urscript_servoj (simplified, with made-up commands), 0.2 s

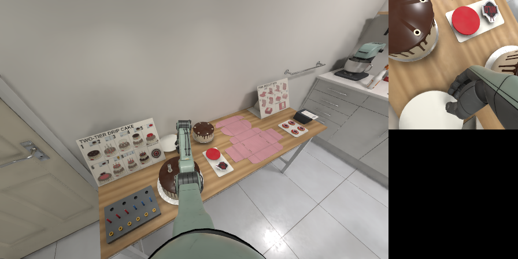R joints -19 43 57 7 -93 135, 743 283 823, 31 66 -68, -28 -62 -73, 19, tips 19 38 149, 31 75 150, 8 76 150, -13 48 80. Torso joints 604. Base. Head 13 42. Camera 111 18 1591, 72 17 -67, 22 -97 0
servoj([-0.3394, 0.7470, 0.9988, 0.1237, -1.6205, 2.3547])
rq_move(213)
set_thumb([0.019, 0.038, 0.149])
set_index([0.031, 0.075, 0.150])
set_middle([0.008, 0.076, 0.150])
set_ring([-0.013, 0.048, 0.080])
set_torso([0.604])
set_base([0.000, 0.000, 0.0000])
set_head([0.2243, 0.7338])

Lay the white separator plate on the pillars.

servoj([-0.2933, 0.6563, 1.1391, 0.2583, -1.5495, 2.3213])
rq_move(222)
set_thumb([0.020, 0.038, 0.149])
set_index([0.030, 0.073, 0.149])
set_middle([0.008, 0.070, 0.149])
set_base([0.000, 0.000, 0.0002])
set_head([0.2233, 0.7342])
